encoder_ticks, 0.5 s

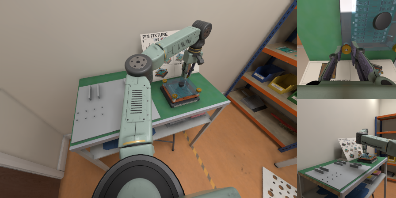R joints 2 102 85 63 82 100 108, 750 -360 92, 0 0 -100, -9 100 0, 26. Torso joints 556. Base. Camera 233 -15 503, 66 -13 -74, -19 -98 0
2076,3206,3012,2760,2979,3186,3281,26,556,0,0,2048

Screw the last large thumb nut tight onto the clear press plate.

2078,3196,2996,2760,2995,3196,3893,21,556,0,0,2048
